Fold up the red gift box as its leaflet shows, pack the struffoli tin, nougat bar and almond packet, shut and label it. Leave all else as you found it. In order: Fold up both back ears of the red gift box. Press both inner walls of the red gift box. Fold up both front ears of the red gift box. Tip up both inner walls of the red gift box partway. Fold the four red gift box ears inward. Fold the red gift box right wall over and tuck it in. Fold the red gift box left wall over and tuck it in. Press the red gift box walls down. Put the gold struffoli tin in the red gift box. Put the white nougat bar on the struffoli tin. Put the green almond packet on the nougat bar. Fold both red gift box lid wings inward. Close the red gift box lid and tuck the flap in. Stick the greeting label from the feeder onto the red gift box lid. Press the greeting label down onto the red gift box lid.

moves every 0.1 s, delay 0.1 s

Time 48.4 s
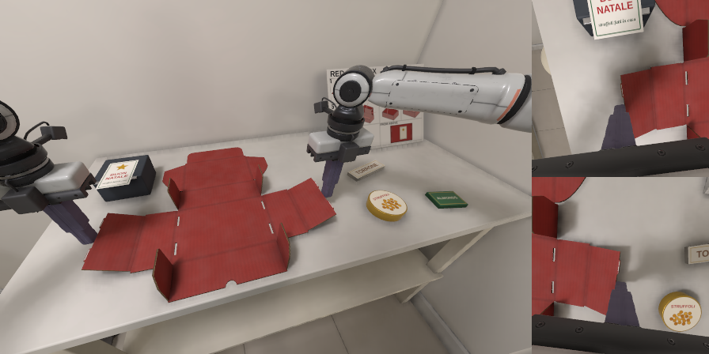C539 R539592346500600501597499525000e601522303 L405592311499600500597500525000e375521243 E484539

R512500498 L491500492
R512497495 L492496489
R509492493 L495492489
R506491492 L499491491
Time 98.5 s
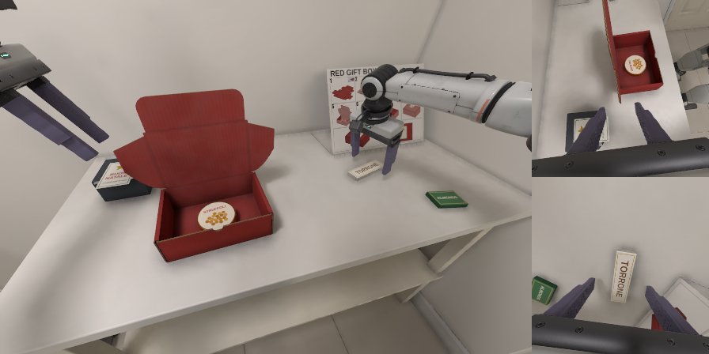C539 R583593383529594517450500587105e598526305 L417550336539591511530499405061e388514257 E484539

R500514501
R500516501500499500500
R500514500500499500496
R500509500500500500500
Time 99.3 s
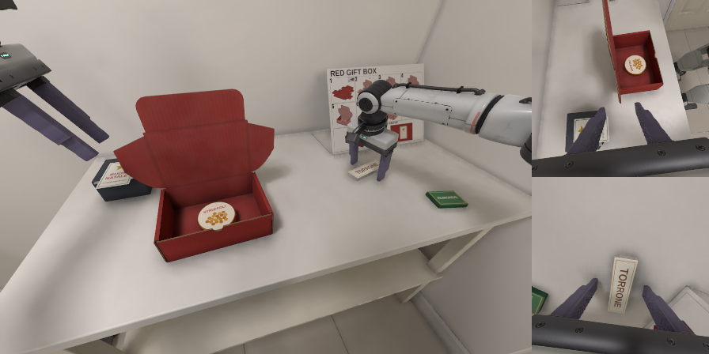C539 R583600384529594518449500586089e599529306 L417550336539591511530499405061e388514257 E484539

R500500500500500500496
hold
R500500500500500500460
R500500500500500500460
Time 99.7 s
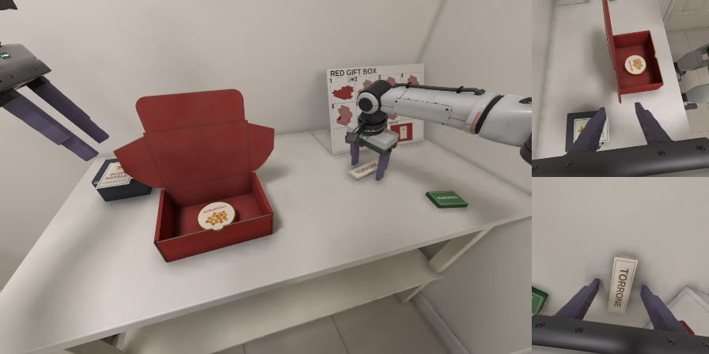C539 R583600384529594518449500586075e599529306 L417550336539591511530499405061e388514257 E484539

R500500500500500500473
hold
hold
hold
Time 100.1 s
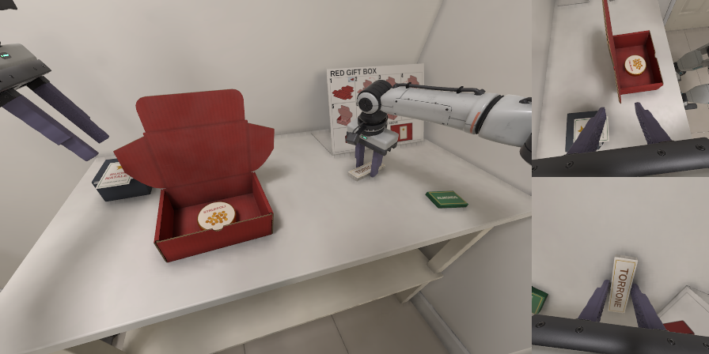C539 R583600384529594518449500586043e599529306 L417550336539591511530499405061e388514257 E484539

hold
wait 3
R500496500
R499492499
R497484499
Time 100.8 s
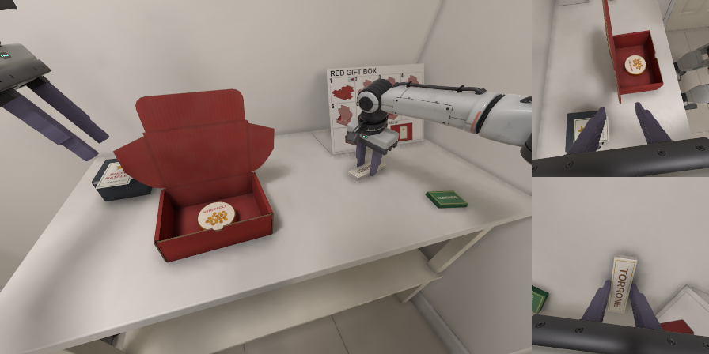C539 R583599383529594518449500586039e599528305 L417550336539591511530499405061e388514257 E484539

R493476498500501500500
R484470494
R475468489500502500500
R467472482500503500500e491484502
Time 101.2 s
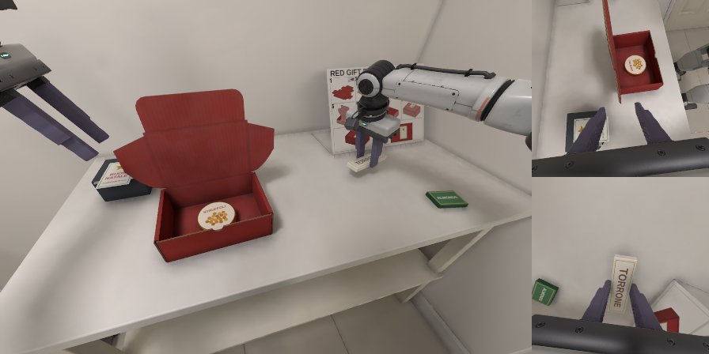C539 R578588381529594517450500587039e598525305 L417550336539591511530499405061e388514257 E484539

R460479476499503500500e490485502
R455486471499503500500e488489504
R452491469500503500500e486492505
R450493467500503500500e483492506
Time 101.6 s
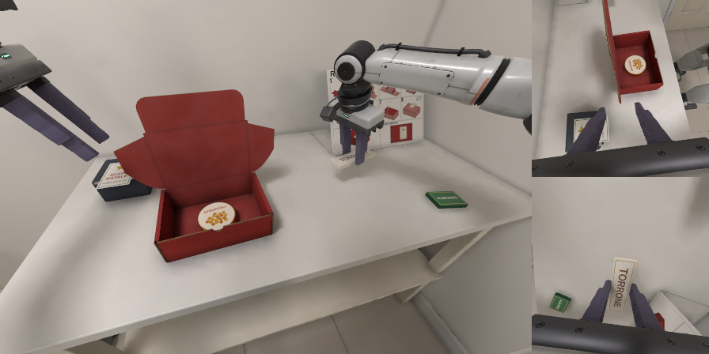C539 R560580370530594516454500589039e594519307 L417550336539591511530499405061e388514257 E484539

R450494466499503500500e478492508
R451494467499503500500e475492508
R451494468499503500500e471492508
R450495468499503500500e468491507
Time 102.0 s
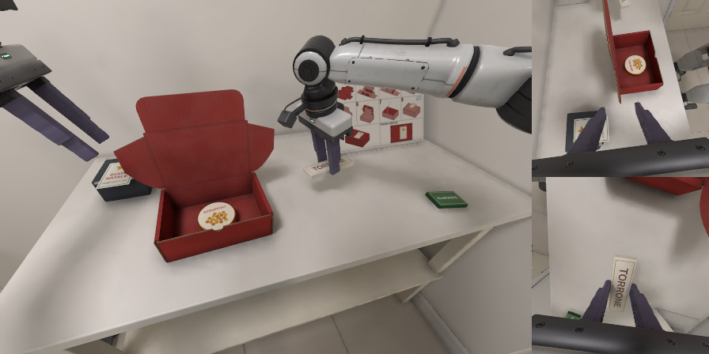C539 R535577354532594514459500591039e581515310 L417550336539591511530499405061e388514257 E484539

R448495470500503501500e463484504
R447496473500503501500e458484502
R446497476500503500500e453491502
R445499480499503500500e450498502
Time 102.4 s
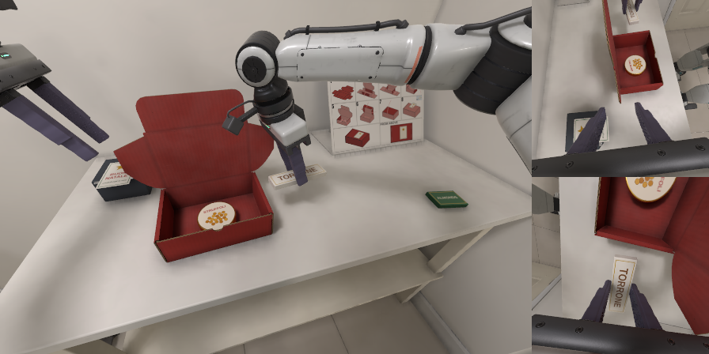C539 R515575343532594513463500593039e568510312 L417550336539591511530499405061e388514258 E484539

R443500482499503501500e448500499
R443501483500502501500e446502495
R443501484500502500500e445505490
R447505485500503500500e447508487
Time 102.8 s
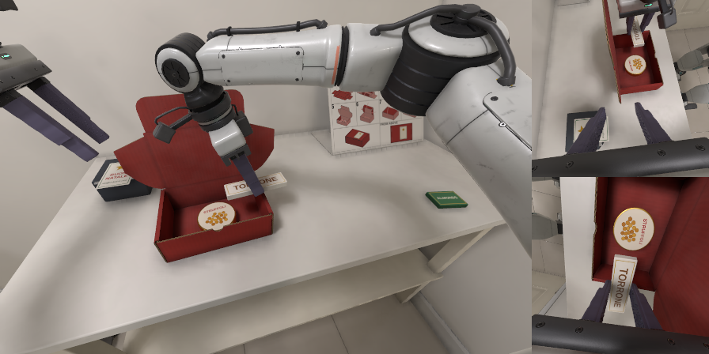C539 R487575334533594511467501594039e538510310 L417550336539591511530499405061e388514257 E484539

R452511486
R463519490501502501500
R474525494
R485527498
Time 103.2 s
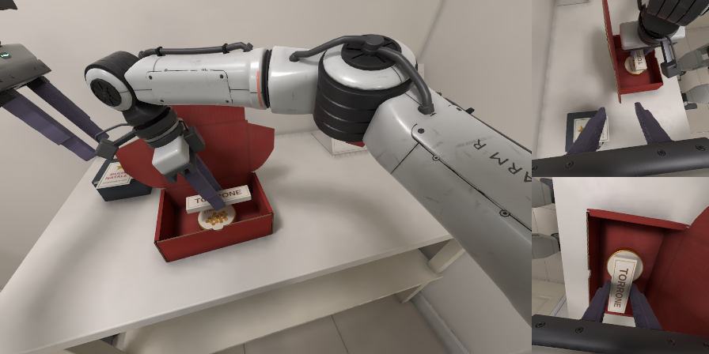C539 R471582330533594510470500596039e523515306 L417550336539591511530499405061e388514257 E484539

R493525499
R498519500
R500513500
R501507500
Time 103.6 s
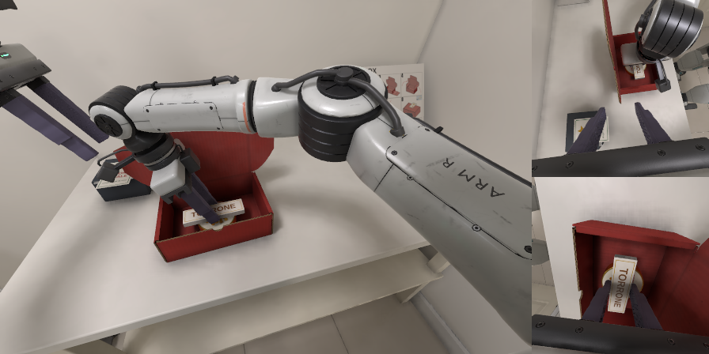C539 R468591329533594510470500595039e519521305 L417550336539591511530499405061e388514257 E484539

R500504500
hold
R500500500
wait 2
R500500500500500500540
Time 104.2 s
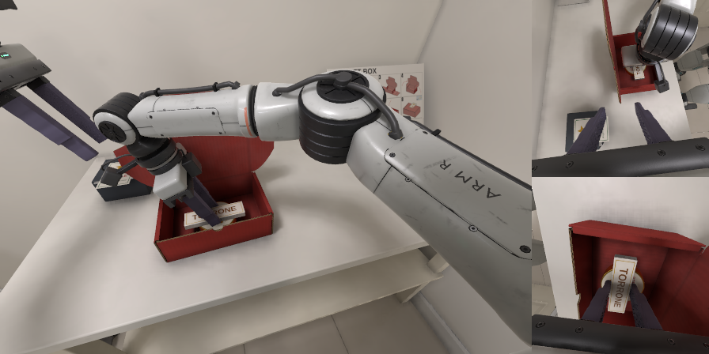C539 R468593329532594510470500595039e519522306 L417550336539591511530499405061e388514257 E484539

R500500500500500500540
R500500500500500500540
R500500500500500500540
R500500500500500500540
R500500500500500500521
hold
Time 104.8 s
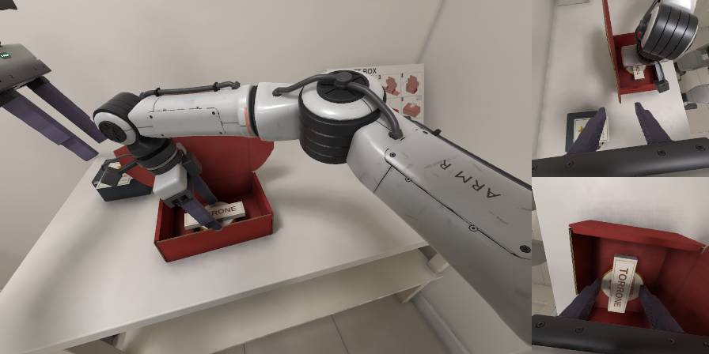C539 R468593329532594510470500595079e519522306 L417550336539591511530499405061e388514257 E484539

hold
R500499500
R500493500
R501485500e500490498
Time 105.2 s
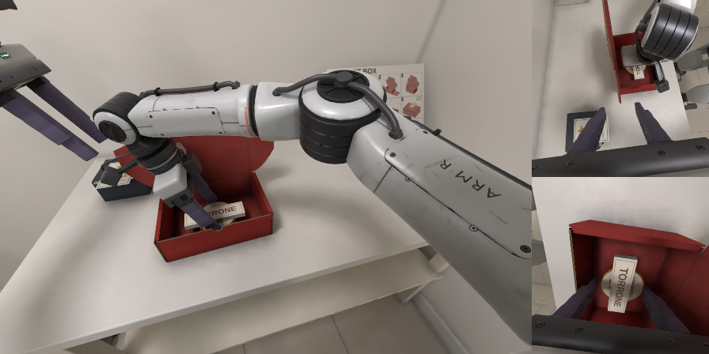C539 R468592329532594510470500595090e519522306 L417550336539591511530499405061e388514257 E484539

R504477501e504484498
R510471503500501501500
R521472506499501502500
R532476509499502503500
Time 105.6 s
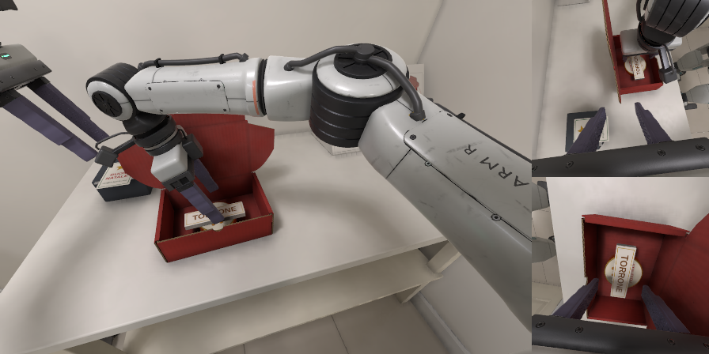C539 R471582330531594510471499596090e522517306 L417550336539591511530499405061e388515257 E484539

R543484512498502504500
R551492514498502504500e559490513
R555497516498503504500e561494509
R555497516498503505500e559499506
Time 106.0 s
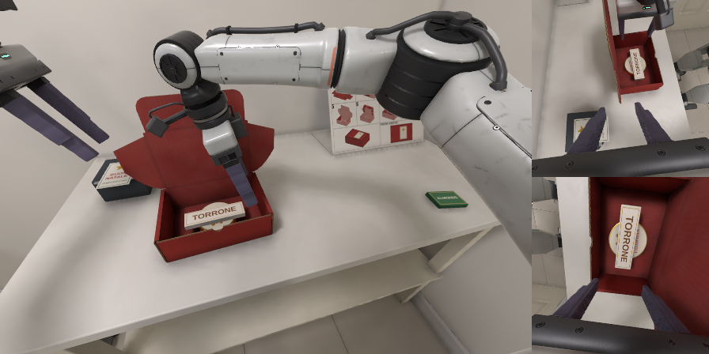C539 R494576337525597507474499597090e550510312 L417550336539591511530499405061e388515257 E484539

R555498514498502505500e560502501
R555499512499503504500e558504496
R556501509499503504500e557506492
R557502507498502505500e557508487
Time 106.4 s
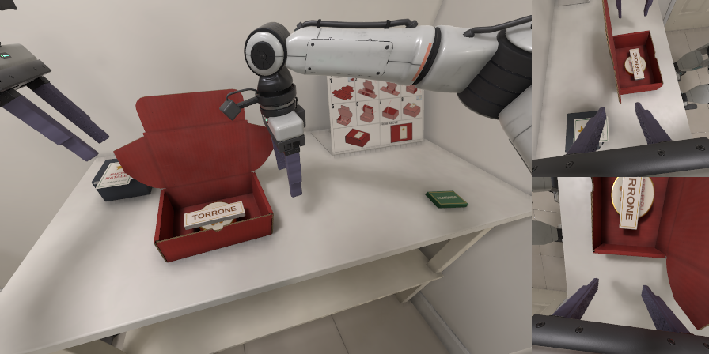C539 R519576342517598505478499598090e577512311 L417550336540591511530499405061e388515257 E484539

R557504505498503505500e555511483
R557506503499503504500e551513480
R557506502499502504500e548513476
R557505502498502505500
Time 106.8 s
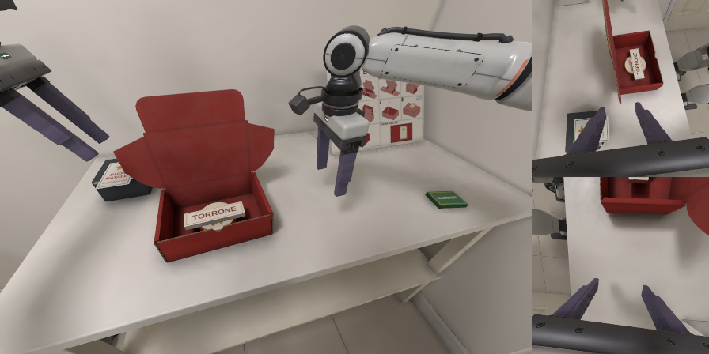C539 R541578343510599503481499598090e596516304 L417550336539591511530499405061e388515257 E484539

R557505503499503505500
R557506503499503504500
R557506502499503504500
R557505502499503504500
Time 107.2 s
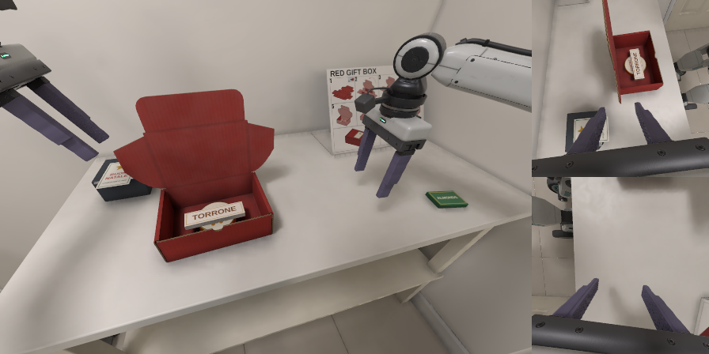C539 R566580344502600500485500599090e614524292 L417550336539591511530499405061e388514257 E484539

R557505503499502505500
R557506503499502505500
R557506502499503504500
R556506503500503504500
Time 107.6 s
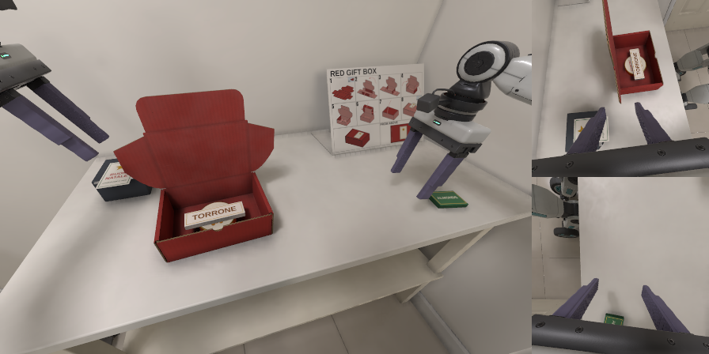C539 R592582345493600499489500599090e624531280 L417550336539591511530499405061e388514257 E484539

R555509504500502504500
R552513504500502504500
R544516505500502504500
R536517506500502503500
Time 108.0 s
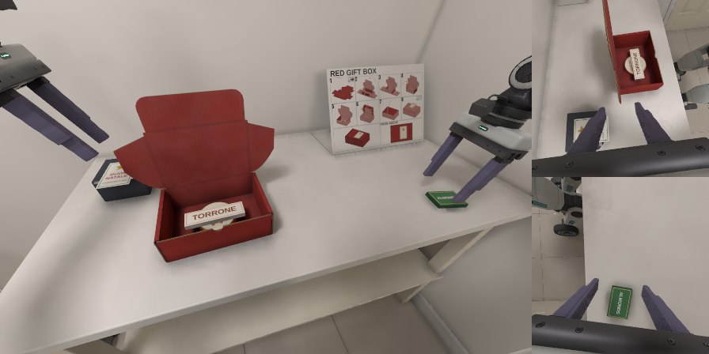C539 R615587347486599499492500600090e628534274 L417550336539591511530499405061e388514257 E484539

R524514506500502502500e497498504
R514511505500501501500e497496504
R506505503
hold
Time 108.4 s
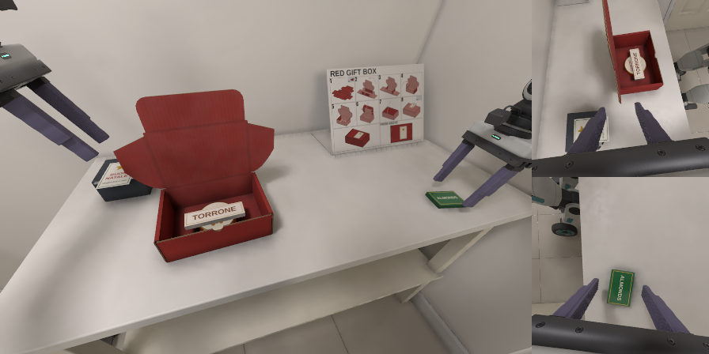C539 R625593349482598498494501600090e627534276 L417550336539591511530499405061e388514257 E484539

R500500500
hold
R500501500500500500497
R501504501
R502507502500501500500
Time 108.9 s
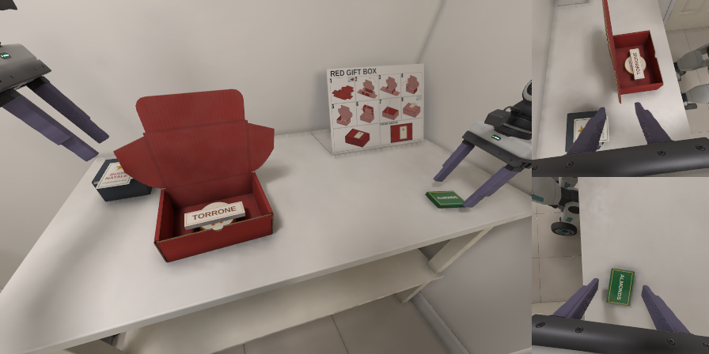C539 R625593349483598499494500600090e627534276 L417550336539591511530499405061e388514257 E484539

R502512502
R502516501
R502514500500500500497
R501509500
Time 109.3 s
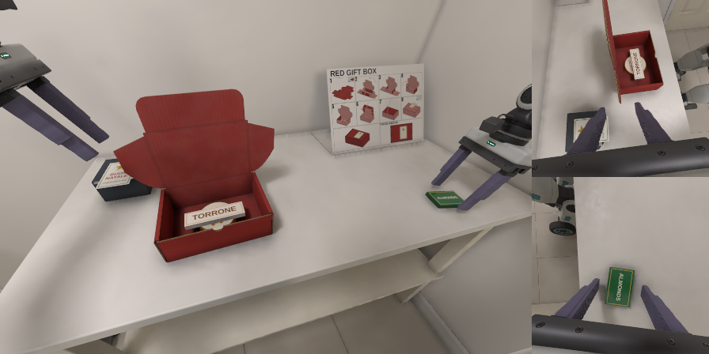C539 R626598350483598499495500600087e627534276 L417550336539591511530499405061e388514257 E484539

R500504500500500500497
hold
hold
R500500500501500500472
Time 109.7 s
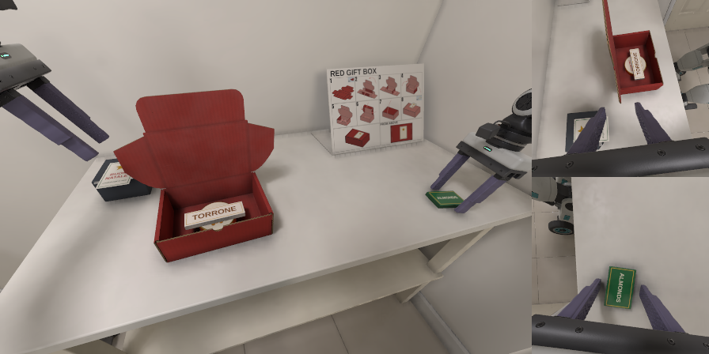C539 R626600350482598499495501600081e627535276 L417550336539591511530499405061e388514257 E484539

hold
R500500500500500500500
hold
hold
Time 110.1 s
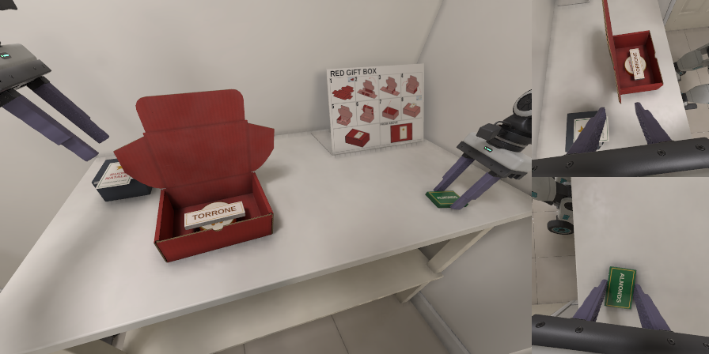C539 R626600350482598499495500600054e627535276 L417550336539591511530499405061e388514257 E484539

hold
R500497500
R499492500
R497484499
R493477498
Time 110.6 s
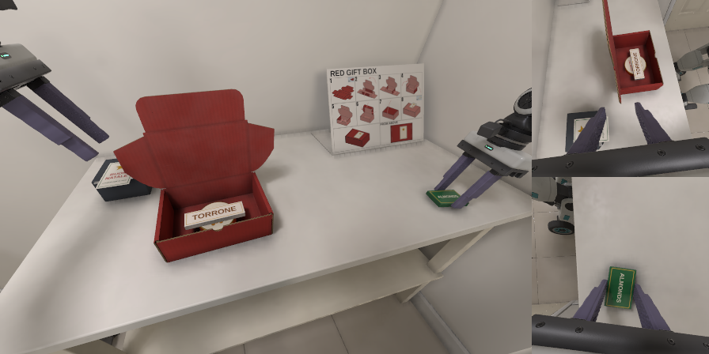C539 R626599350482598499495500600054e627535276 L417550336539591511530499405061e388514257 E484539

R484471497500499500500
R474469496500498500500
R463473495500498500500
R454479495499498500500
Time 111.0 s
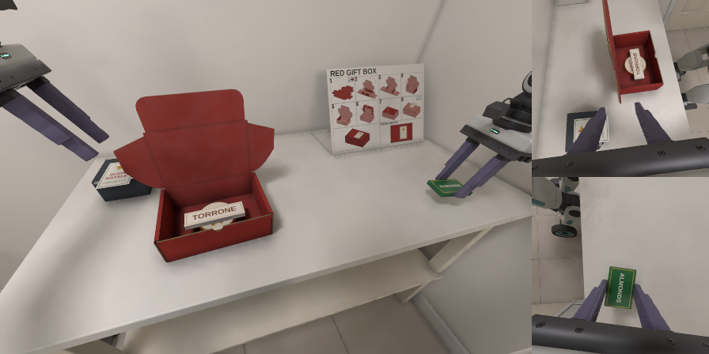C539 R619587348483598499494500600054e627533275 L417550336539591511530499405061e388514257 E484539

R447487497499497500500
R442493498500497501500
R441496498500497501500e493492511
R441496498e490489515
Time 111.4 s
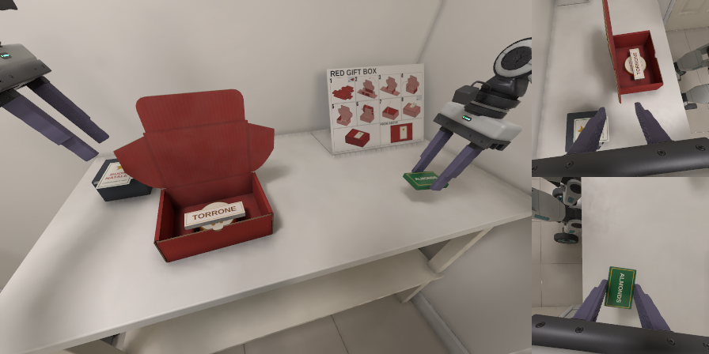C539 R596581347483599499490500599054e626532277 L417550336539591511530499405061e388514257 E484539

R440495498500498501500
R440496498500497501500
R441496498499497501500
R441496498499497501500
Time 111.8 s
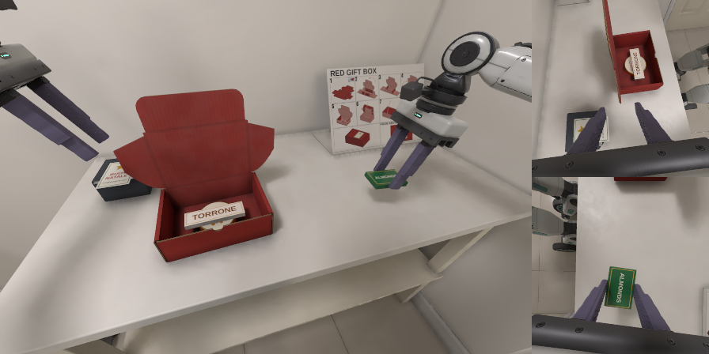C539 R570579346483599498486500599054e620527285 L417550336539591511530499405061e388514257 E484539

R440496498500497501500e475485524
R440495497500497501500
R441495498
R441496497500498501500
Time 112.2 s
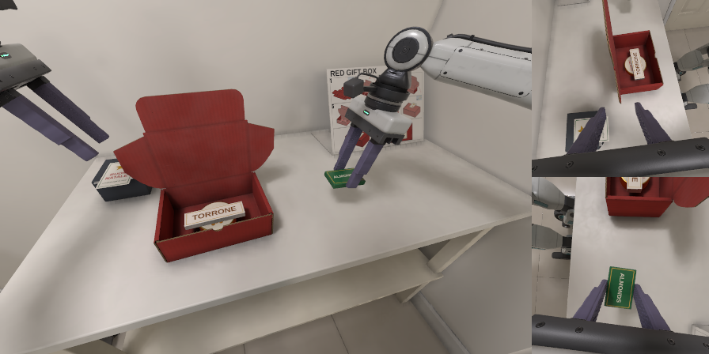C539 R544577345483599496482501598054e609522296 L417550336539591511530499405061e388514257 E484539

R442497495501497500500e465489521
R442497492501497501500e462488519
R442498489500497501500e461491517
R443499486e460493515
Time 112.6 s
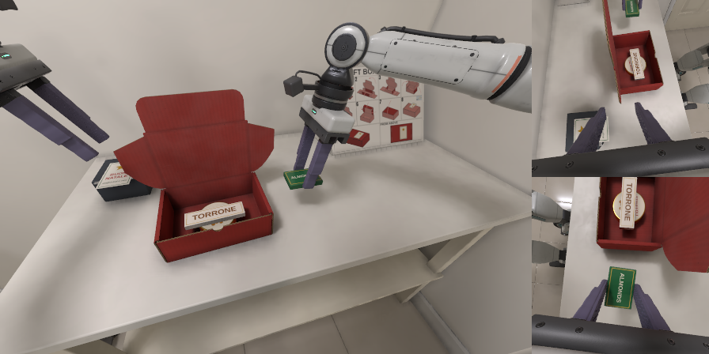C539 R518576343483599496478500598054e593517306 L417550336539591511530499405061e388514257 E484539

R443500484500498501500e458493513
R443500484500497501500e456495511
R444502484500497501500e455496508
R447506485500498500500e455499505
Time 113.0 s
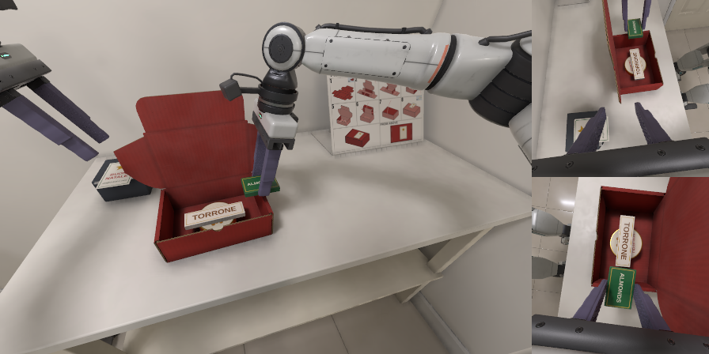C539 R492575336483598495474501597054e573514312 L417550336539591511530499405061e388514257 E484539

R456512488501498500500e462504504
R465518491501498501500e471507503
R477522494e481510503
R488523497500499501500e492509502
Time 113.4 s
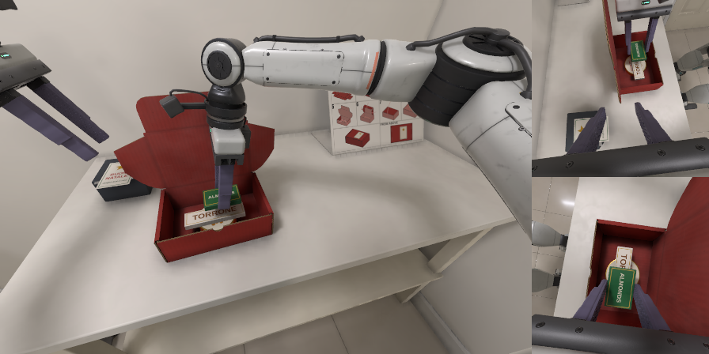C539 R472581330484599495471500596054e556515314 L417550336539591511530499405061e388514257 E484539

R496519499e497508502
R499512500
R500507500
R500504500
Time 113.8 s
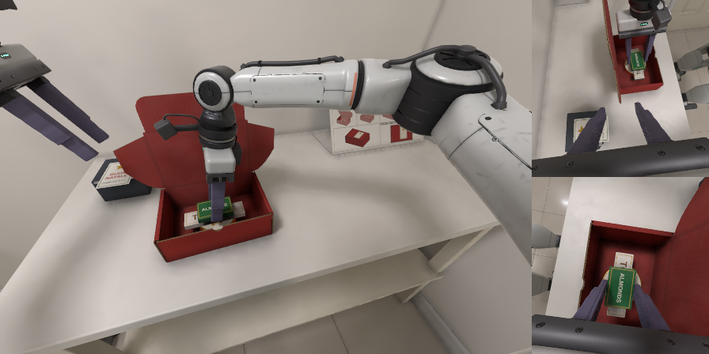C539 R469589329483598495470500595054e553518315 L417550336539591511530499405061e388514257 E484539

hold
hold
R501500500500500500536
hold
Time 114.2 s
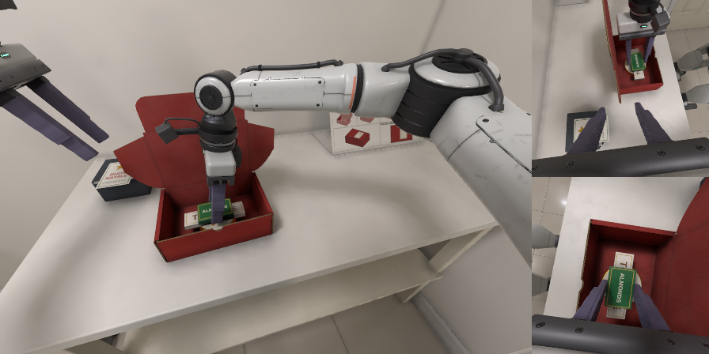C539 R469590329483598495470500595054e553519315 L417550336539591511530499405061e388514257 E484539

hold
hold
hold
hold
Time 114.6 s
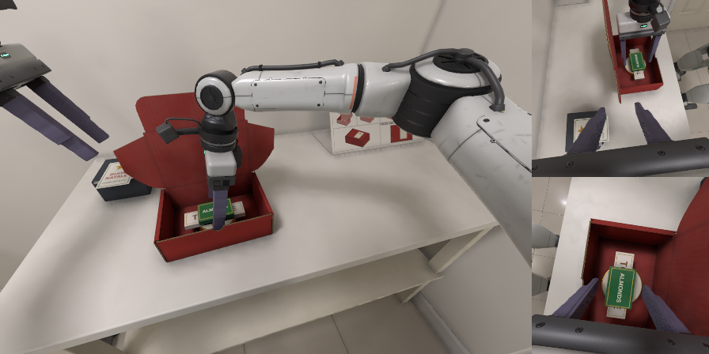C539 R469590329483598495470500595090e553519315 L417550336539591511530499405061e388514257 E484539

R500499500
R500493501
R502485501
R510476503
R519469506500500499500
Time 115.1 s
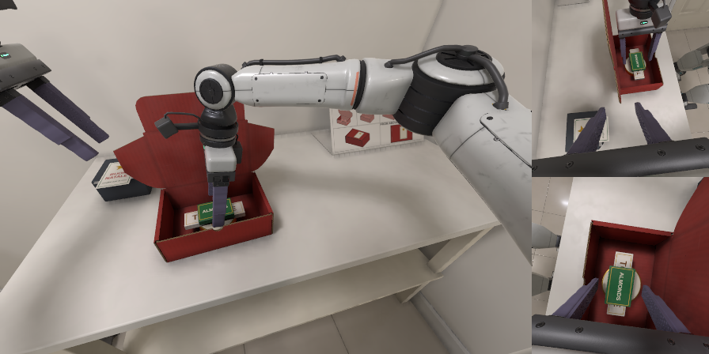C539 R469586330483598495470500596090e554518315 L417550336539591511530499405061e388514257 E484539

R531466509500500498500e522483495
R541464513500500498500e529482493
R548465515500500498500
R550467517500500498500
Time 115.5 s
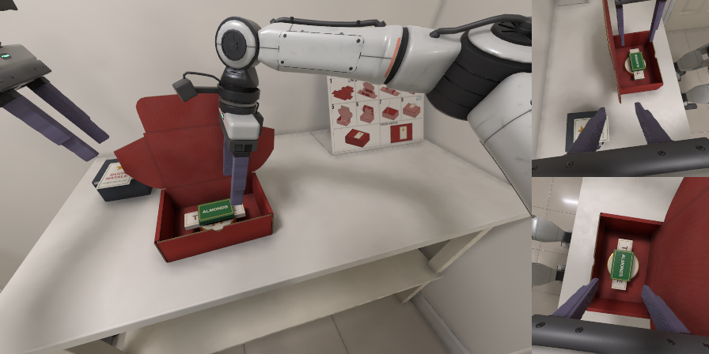C539 R482572334485599495470500596090e564511313 L417550336539591511530499405061e388515257 E484539

R547465518500500497500 L501502500
R540462520500500497500e513486491 L502504501
R527464526501500497500 L503508501e499500499
R515469531 L505511501
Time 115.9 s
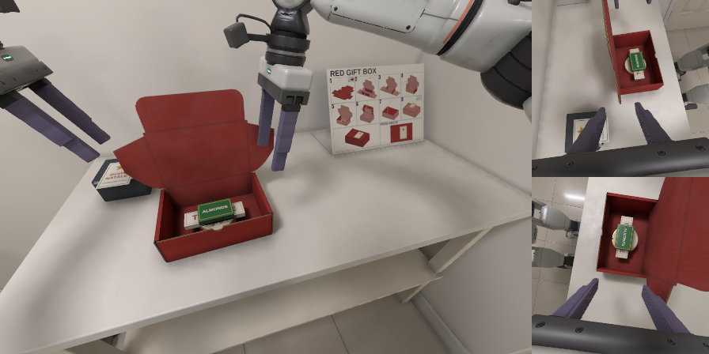C539 R503556342488599495470501596090e575507309 L417551336539591511530499405061e387515257 E484539

R502483535500500498500 L505514502
R493497535 L506516502
R489512529 L507517502
R488521520 L507516502
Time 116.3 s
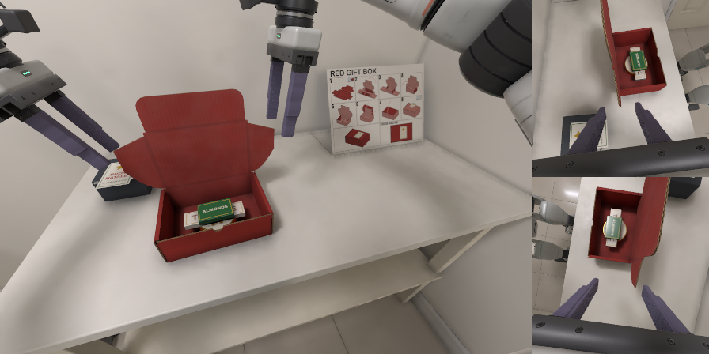C539 R505547356490599495470502595090e563505310 L419557336539591511530499405061e386517257 E484539

R491524511 L506514502
R494522504 L505512502
R498516501 L504508501
R499510500e505501500 L503505500
